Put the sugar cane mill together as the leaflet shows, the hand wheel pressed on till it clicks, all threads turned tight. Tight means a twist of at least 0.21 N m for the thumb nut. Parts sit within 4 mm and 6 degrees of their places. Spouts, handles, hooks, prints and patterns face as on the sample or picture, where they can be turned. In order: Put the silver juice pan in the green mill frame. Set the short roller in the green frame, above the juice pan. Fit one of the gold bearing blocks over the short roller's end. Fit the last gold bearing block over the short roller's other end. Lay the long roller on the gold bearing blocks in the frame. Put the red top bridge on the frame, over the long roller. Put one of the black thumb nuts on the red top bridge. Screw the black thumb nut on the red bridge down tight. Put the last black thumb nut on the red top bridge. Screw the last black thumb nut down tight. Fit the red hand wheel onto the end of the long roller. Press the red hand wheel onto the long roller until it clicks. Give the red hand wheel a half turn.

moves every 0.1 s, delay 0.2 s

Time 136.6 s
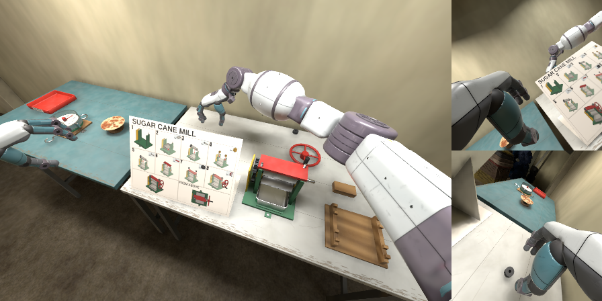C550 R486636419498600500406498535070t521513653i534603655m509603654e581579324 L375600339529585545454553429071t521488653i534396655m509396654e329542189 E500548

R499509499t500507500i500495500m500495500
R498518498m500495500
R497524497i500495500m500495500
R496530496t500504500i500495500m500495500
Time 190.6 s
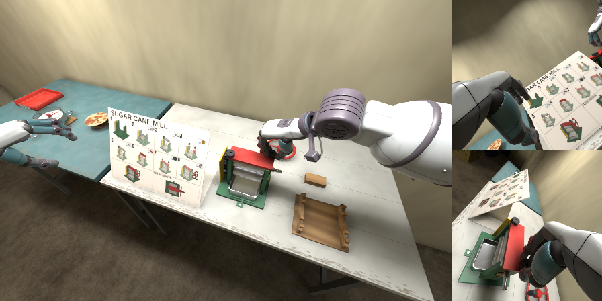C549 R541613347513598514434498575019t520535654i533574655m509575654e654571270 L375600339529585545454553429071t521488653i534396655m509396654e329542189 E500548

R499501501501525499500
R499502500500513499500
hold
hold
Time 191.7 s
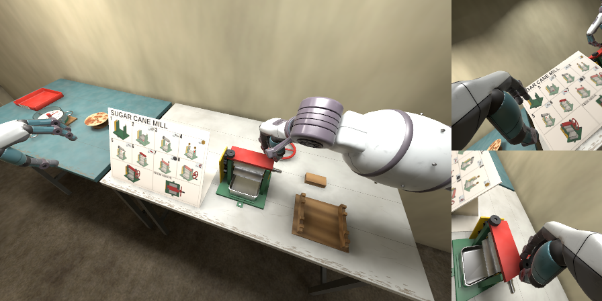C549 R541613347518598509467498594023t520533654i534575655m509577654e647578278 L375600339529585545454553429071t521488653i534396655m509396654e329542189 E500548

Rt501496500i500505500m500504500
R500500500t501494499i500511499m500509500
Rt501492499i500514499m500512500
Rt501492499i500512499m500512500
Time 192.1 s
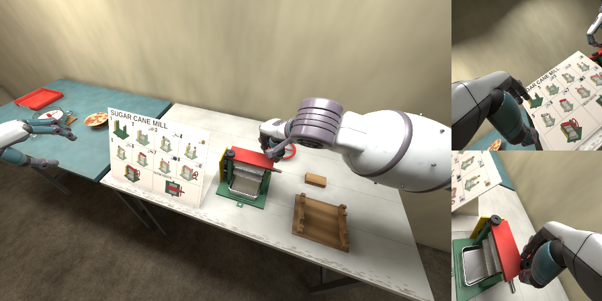C549 R541613347518598509467498594026t520532654i533577655m509578654e647578278 L375600339529585545454553429071t521488653i534396655m509396654e329542189 E500548

Rt501491500i500510500m500510500
Rt500490500i501509500m500510500
Rt500494500
Rt500498500i500504500
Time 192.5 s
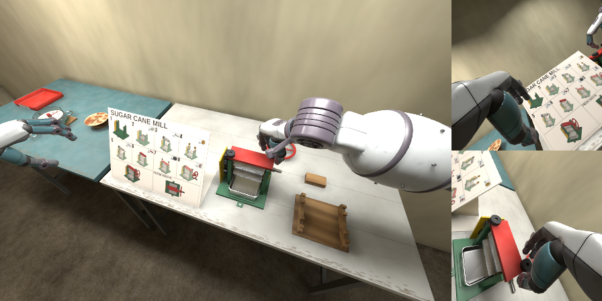C549 R541613347518598509467498594050t521522653i533592654m509593654e647578278 L375600339529585545454553429071t521488653i534396655m509396654e329542189 E500548

hold
hold
R499500502
R497500505501500499500
R494500509501500497500
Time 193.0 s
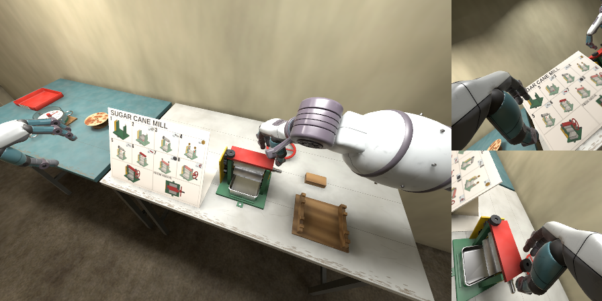C549 R541613347518598509467498594062t521517653i533599654m509599654e647578278 L375600339529585545454553429071t521488653i534396655m509396654e329542189 E500548

R493500511501500496500
R490500511500498497500
R485501508500494500500
R482501509500490501500
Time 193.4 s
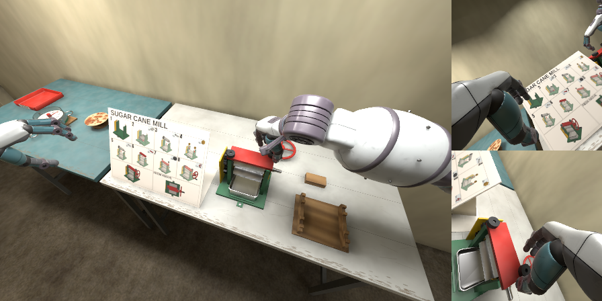C549 R539613350522597510466498594062t521517653i533599654m509599654e644579281 L375600339529585545454553429071t521488653i534396655m509396654e329542189 E500548

R482500513500489502500
R488500518499489502500t501508500
R498500521499489502500t499510500e505492498
R509501518499488502500t496511500
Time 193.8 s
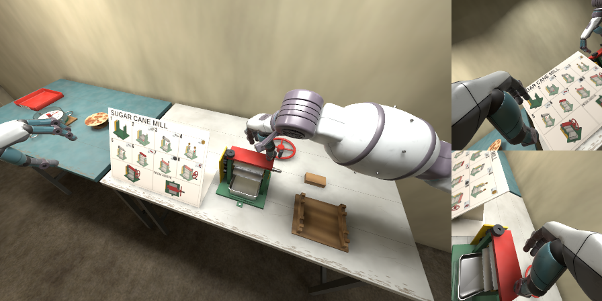C549 R531613355519598511453499588068t525510653i533599654m509599654e640580287 L375600339529585545454553429071t521488653i534396655m509396654e329542189 E500548

R518501511500488503500t492508500
R521501499500488503500t492503500
R519501488499488502500t493498500
R512501480499488502500t496493500
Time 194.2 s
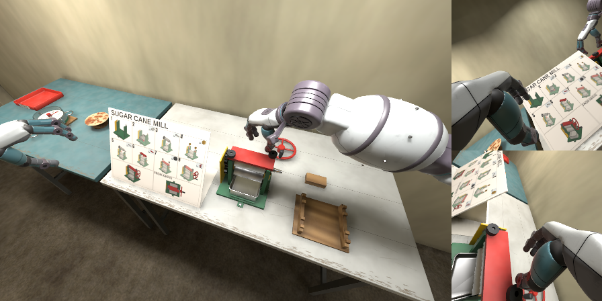C550 R535613360515598512442499581054t523525653i533599654m509600654e643577283 L375600339529585545454553429071t521488653i534396655m509396654e329542189 E500548

R503501476499488502500t499490500
R493501476499489502500t502490500
R483500479498489502500t507491501
R476500488498489502500t511496501
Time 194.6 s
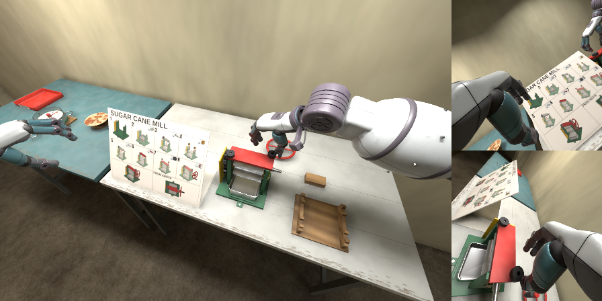C550 R537613352511598514428498569061t511517652i533599654m509600654e651574274 L375600339529585545454553429071t521488653i534396655m509396654e329542189 E500548

R474500499498489502500t512502501
R479500509498489501500t509508501
R488500517498489501500t504512500
R499500520498489502500t499513500
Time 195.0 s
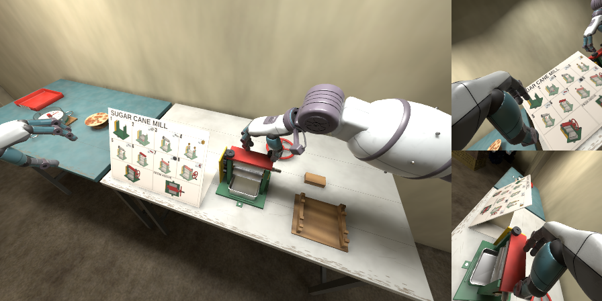C549 R530613350507599513419498559073t524506653i533599654m509600654e648575277 L375600339529585545454553429071t521488653i534396655m509396654e329542190 E500548

R511501517498489502500t494510500
R519501509499488501500t492504500e509491492
R523501499499488501500t491498500
R520501488498488501500t492492500
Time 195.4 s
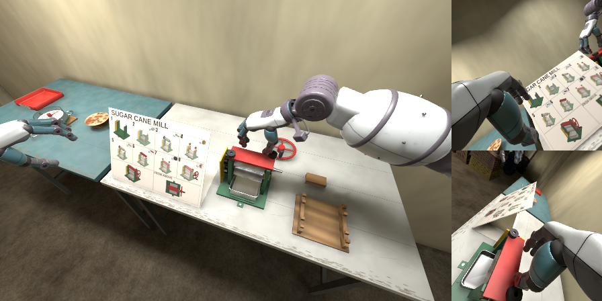C550 R530613356504599510412499547054t528525653i533599654m509600654e646575280 L375600339529585545454553429071t521488653i534396655m509396654e329542189 E500548

R514502479498489501500t496488501
R504501474498489501500t500487501
R494501473498489501500t506488501
R484500478497489501500t510494501
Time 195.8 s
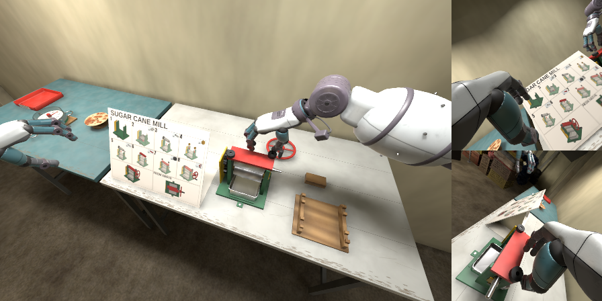C550 R536614350501600509405498530061t512518652i533599654m509600654e651572274 L375600339529585545454553429071t521488653i534396655m509396654e329542189 E500548

R478500488497489500500t511501501
R477500500497489500500t508506501
R481501510498489501500t504510500
R490501517498489501500t498512500
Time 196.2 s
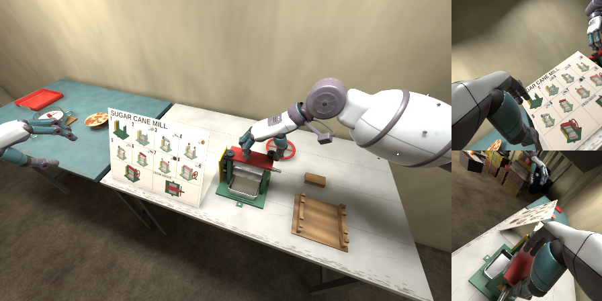C549 R530614345500600506401499517073t524506653i533599654m509600654e649573277 L375600339529585545454553429071t521488653i534396655m509396654e329542189 E500548

R501501520498488500500t494511500
R512501518498487500500t491507500e493498510
R521502511498487500500t488499500
R524502500498488500500t488493500
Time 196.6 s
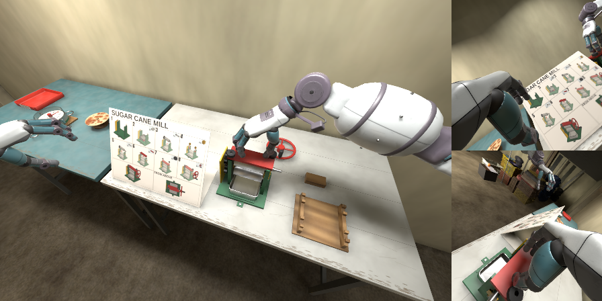C549 R527613350499600503400499502055t531524653i533599654m509600654e643576285 L375600339529585545454553429071t521488653i534396655m509396654e329542190 E500548

R523503487498489500500t491488500
R519501481499491500500t496487500
R516500483499495500500t502489501
R511500489t506493501
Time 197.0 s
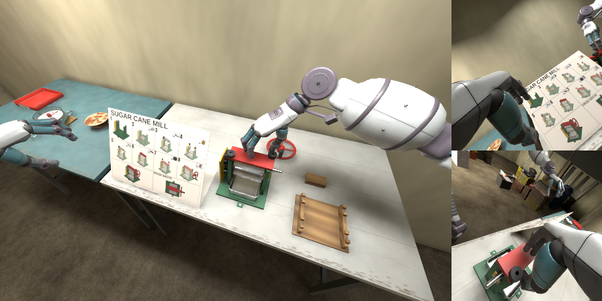C550 R535614347498600500401498485060t513519652i533599654m509600654e644574282 L375600339529585545454553429071t521488653i534396655m509396654e329542189 E500548

R506500496t506498501
Rt505502501
Rt503504500
hold
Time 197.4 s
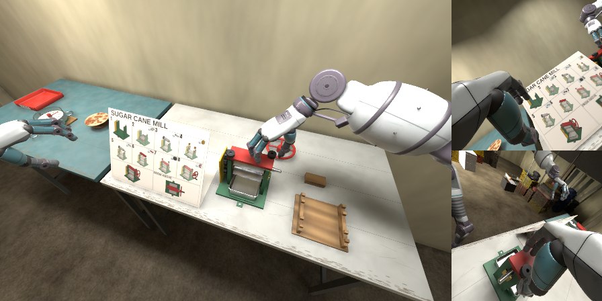C549 R538614345498600500401498483065t520513653i533599654m509600654e647574280 L375600339529585545454553429071t521488653i534396655m509396654e329542189 E500548

hold
R496500500
R491501501
R488501495
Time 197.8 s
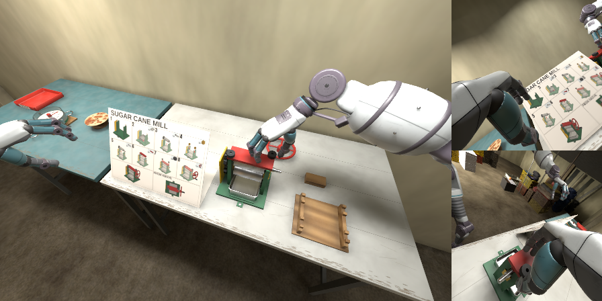C549 R538614345498600500401498484062t521517653i533599654m509600654e646574280 L375600339529585545454553429071t521488653i534396655m509396654e329542189 E500548

R488501487
R484501486
R479500492t501508500e493501510
R477500503t499510500
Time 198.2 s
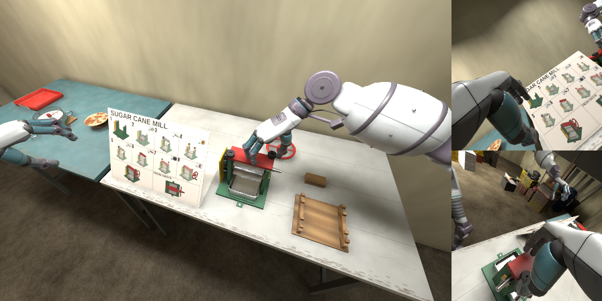C550 R533614342499600500401499484069t522509653i533599654m509600654e645575281 L375600339529585545454553429071t521488653i534396655m509396654e328542189 E500548

R480501514t496512500
R490501522t491511500
R502502525t488505500
R514502519t491499500
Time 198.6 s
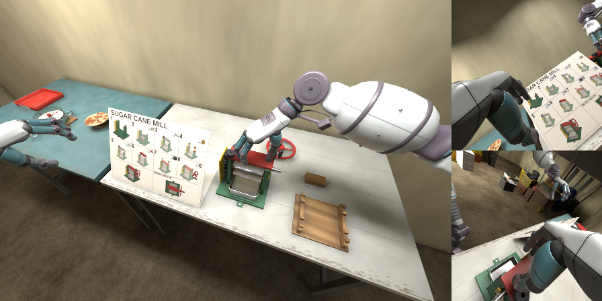C549 R526614345499600500401499484056t526523653i533599654m509600654e641576288 L375600339529585545454553429071t521488653i534396655m509396654e329542189 E500548

R521501511t495495500
R522499499t501494500
R519499489t503493500
R509500481t505494500
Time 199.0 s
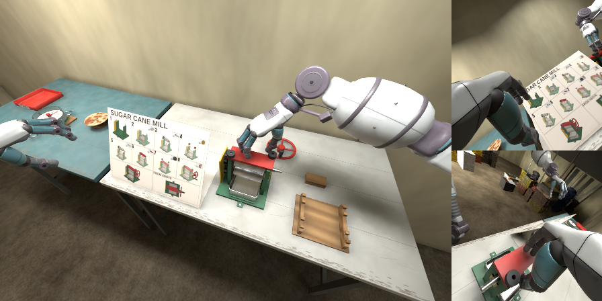C550 R533614349498600500401498484057t517522653i533599654m509600654e642575285 L375600338529585545454553429071t521488653i534396655m509396654e329542189 E500548

R501500477t507496500
R490500479t508499501e503497496
R482500485t508504501
R477500496t505507501
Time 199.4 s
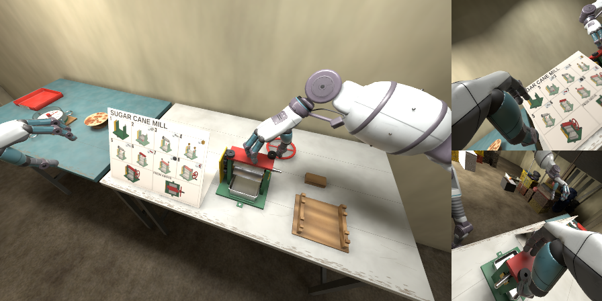C550 R535614343498600500401498483068t519510653i533599654m509600654e645575281 L375600338529585545454553429071t521488653i534396655m509396654e329542189 E500548

R477500506t501510500
R478499511t497511500
R482499512t493510499
R492501520t490507499
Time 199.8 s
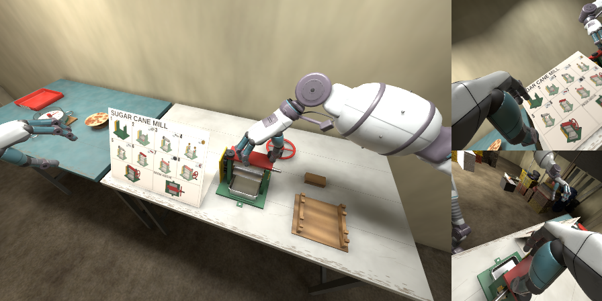C549 R527614342499600499401499484066t533512654i533599654m509600654e643575285 L375600339529585545454553429071t521488653i534396655m509396654e329542189 E500548

R506501527500499500500t495500500
R521500524t497497500
R531500513t498496500e512493489
R537501495t500497500e522491477
